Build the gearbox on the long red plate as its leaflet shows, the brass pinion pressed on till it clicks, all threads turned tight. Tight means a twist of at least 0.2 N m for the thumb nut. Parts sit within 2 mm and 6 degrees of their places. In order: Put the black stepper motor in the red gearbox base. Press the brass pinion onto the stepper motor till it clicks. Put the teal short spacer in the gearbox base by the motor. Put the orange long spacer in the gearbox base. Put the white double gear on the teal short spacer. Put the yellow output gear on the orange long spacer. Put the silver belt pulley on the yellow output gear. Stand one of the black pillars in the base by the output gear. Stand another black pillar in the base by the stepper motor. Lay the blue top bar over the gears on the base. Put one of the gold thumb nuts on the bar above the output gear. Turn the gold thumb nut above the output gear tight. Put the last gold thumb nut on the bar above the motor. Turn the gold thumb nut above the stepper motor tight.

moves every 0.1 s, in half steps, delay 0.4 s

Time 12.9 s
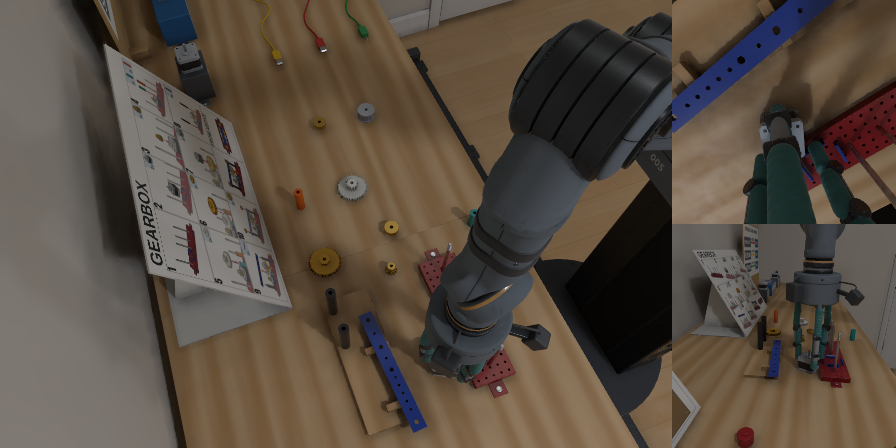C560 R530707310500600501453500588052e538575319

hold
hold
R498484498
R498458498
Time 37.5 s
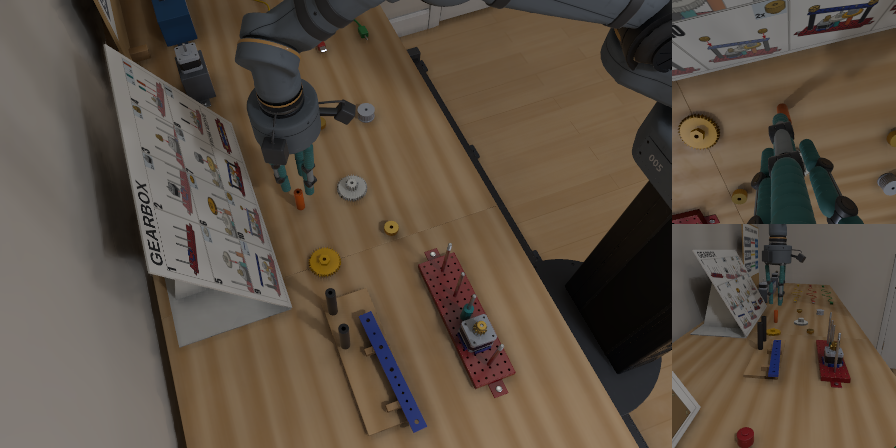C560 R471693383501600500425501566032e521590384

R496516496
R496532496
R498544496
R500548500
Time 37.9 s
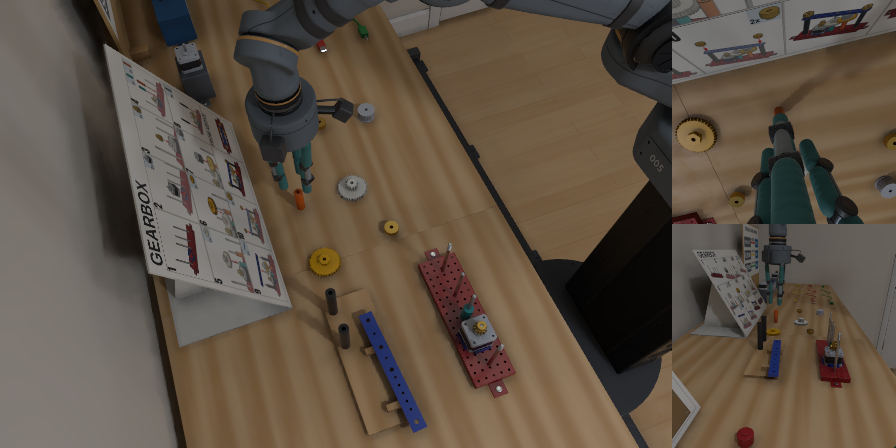C560 R471693384500600500425500566032e522590384

R500540502
R500526500
R500512500
R500504500
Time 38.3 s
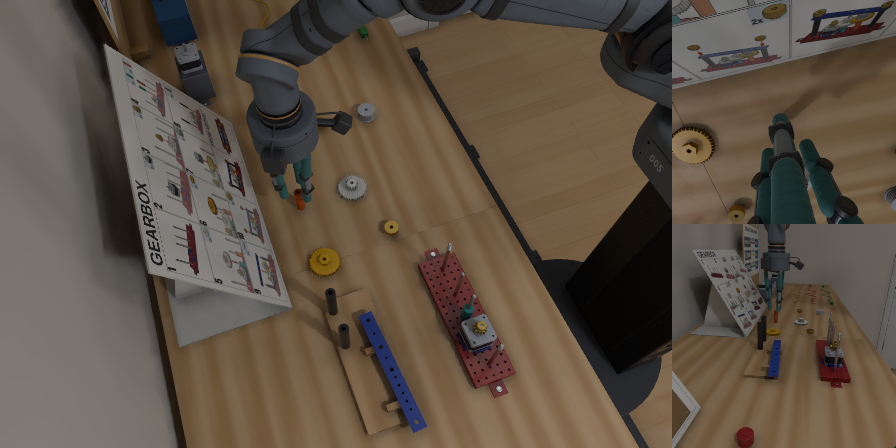C560 R470701383501600500425500566032e519596383

hold
R500500500500500500468
hold
hold
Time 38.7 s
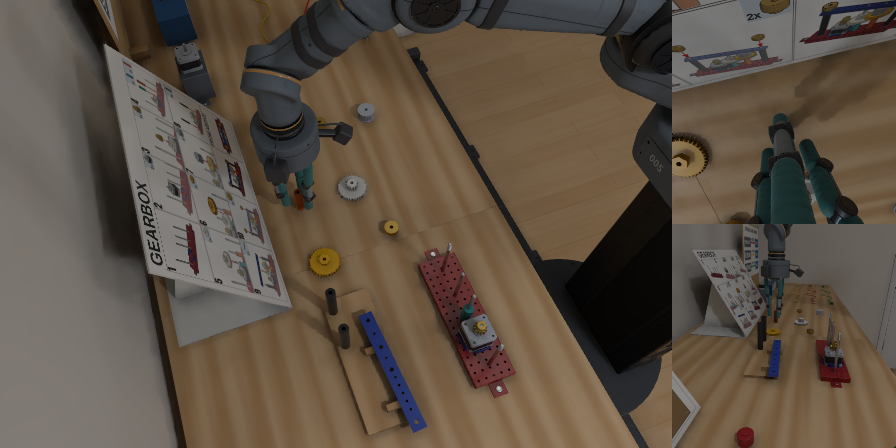C560 R470705383500600500425500566032e519598384

hold
hold
hold
hold
hold
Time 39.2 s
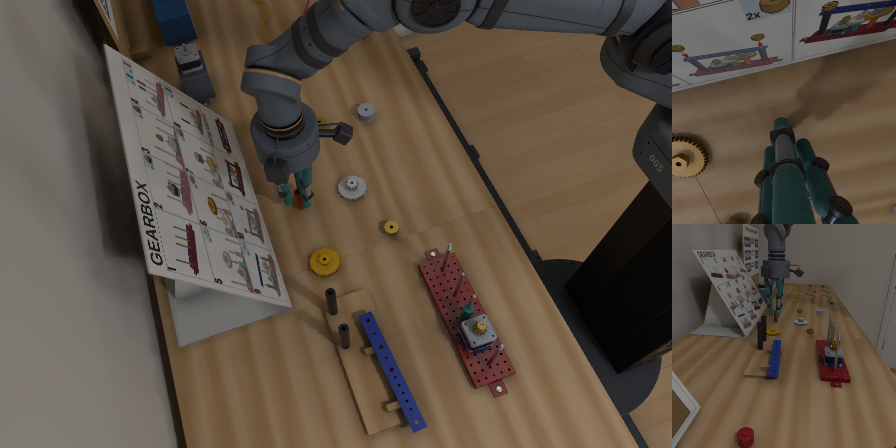C560 R470705383500600500425500566019e519598384

R500480500
R504458496
R525444481
R550444465e541438488
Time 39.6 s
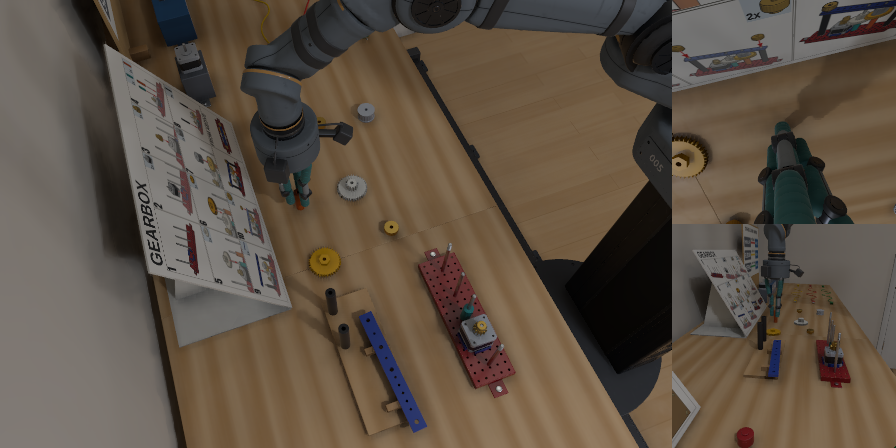C560 R470705383500600500425500566014e519598383

R567456452
R579470445
R582478441
R582478441
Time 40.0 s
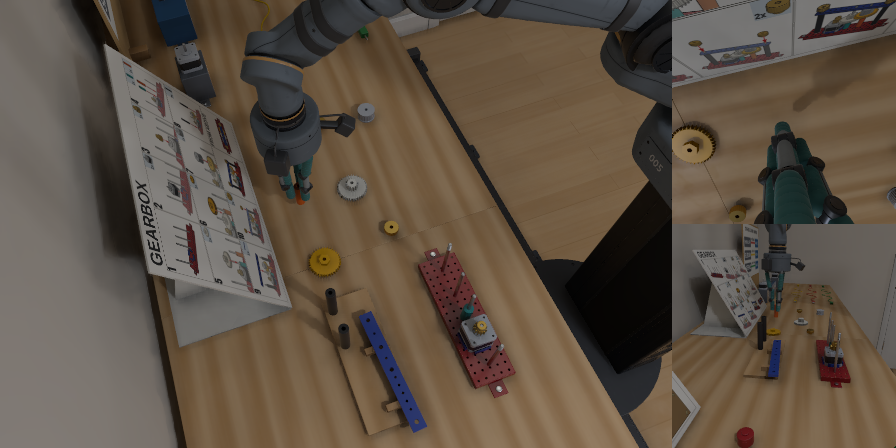C560 R472697381500600500425500566014e522591383

R584476441
R584476441
R582478441
R582478441
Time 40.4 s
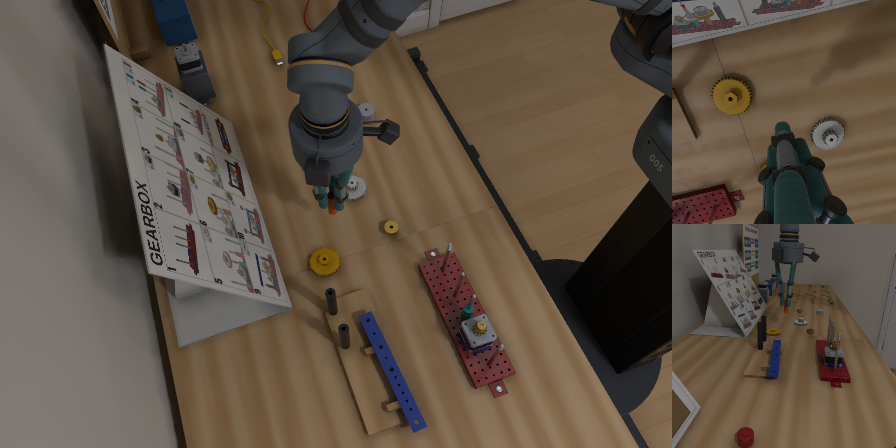C560 R488690370499600500425499566014e533578378

R582476441
R582476443e554474475
R582478441
R580478443
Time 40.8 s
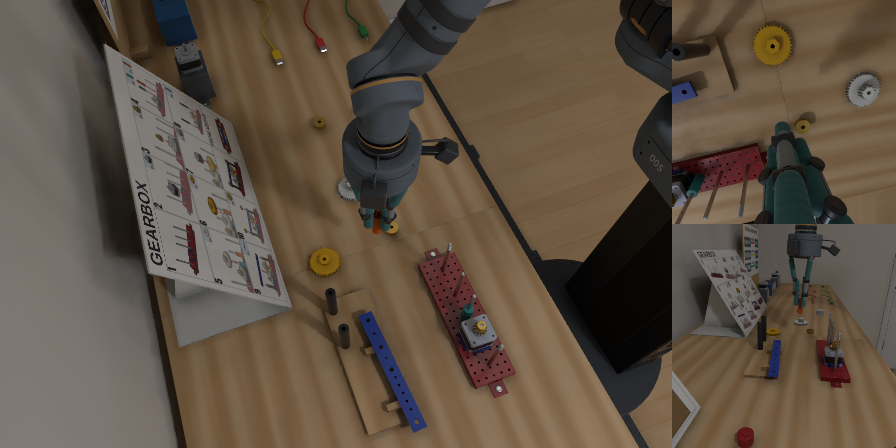C560 R507685357499600500425499566014e544568371

R565482452
R548486465
R525492479
R508498494
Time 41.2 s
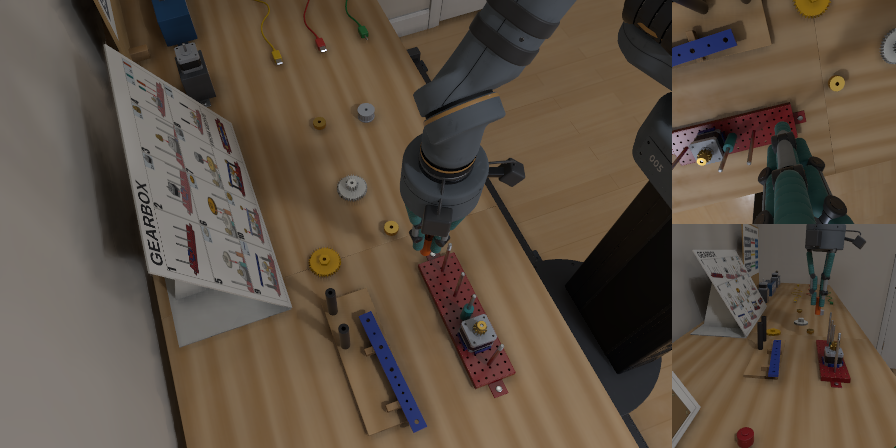C560 R525679345499600500425499566014e557561365

hold
hold
hold
R500510498
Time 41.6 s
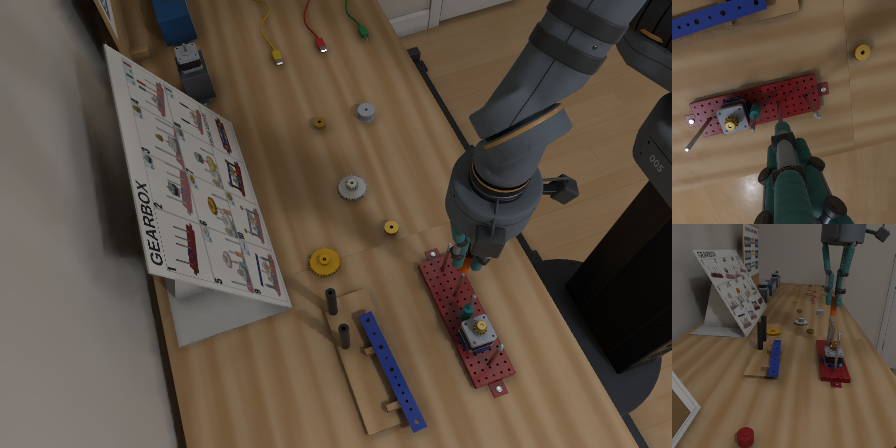C560 R536676337500600500425500566014e564557362

R498520498500498500500
R498522498
R498520498500500500500
R500526500
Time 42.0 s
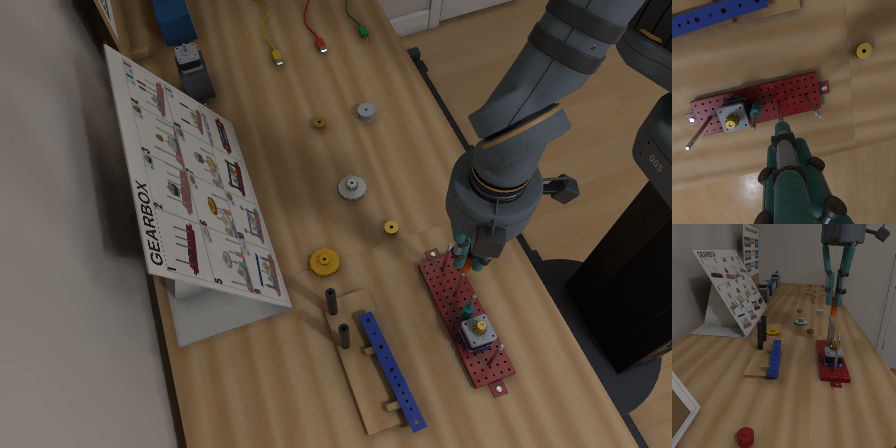C560 R536676337500600500425500566014e563557362

R500538500
R500558498
R500570498
R500566500
